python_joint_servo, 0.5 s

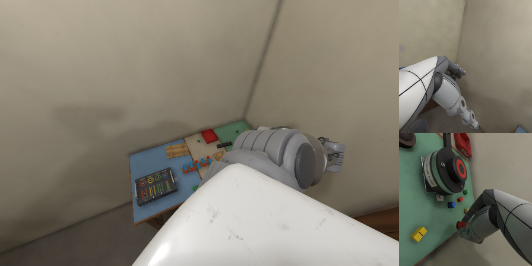R joints -41 50 8 52 -7 22 26, 67 -878 63, 0 -54 -84, 100 1 0, 4, tips 16 35 134, 17 64 135, 7 48 70, -11 45 61. L joints -21 79 95 122 -75 98 -105, 278 417 757, 50 -55 -67, -80 -60 -11, 104, tips 9 10 133, 25 -112 135, 7 -113 135, -11 -113 131. Torso joints 907. Base. Head -58 47. Camera 91 -67 823, 36 -57 -74, -84 -54 0
right.servo_j([-0.717, 0.868, 0.132, 0.912, -0.126, 0.392, 0.461])
right.gripper.move(0.004)
right.move_thumb(0.016, 0.035, 0.134)
right.move_index(0.017, 0.064, 0.135)
right.move_middle(0.007, 0.048, 0.070)
right.move_ring(-0.011, 0.045, 0.061)
left.servo_j([-0.364, 1.376, 1.652, 2.125, -1.305, 1.708, -1.838])
left.gripper.move(0.104)
left.move_thumb(0.009, 0.010, 0.133)
left.move_index(0.025, -0.112, 0.135)
left.move_middle(0.007, -0.113, 0.135)
left.move_ring(-0.011, -0.113, 0.131)
torso.move(0.907)
base.move(0.000, 0.000, 0.000)
head.move(-1.004, 0.828)

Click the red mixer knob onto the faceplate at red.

right.servo_j([-0.813, 0.902, 0.162, 1.031, -0.142, 0.405, 0.476])
right.gripper.move(0.000)
right.move_thumb(0.018, 0.056, 0.127)
right.move_index(0.020, 0.046, 0.128)
right.move_middle(0.007, 0.049, 0.067)
right.move_ring(-0.011, 0.046, 0.060)
left.servo_j([-0.364, 1.374, 1.652, 2.124, -1.305, 1.709, -1.840])
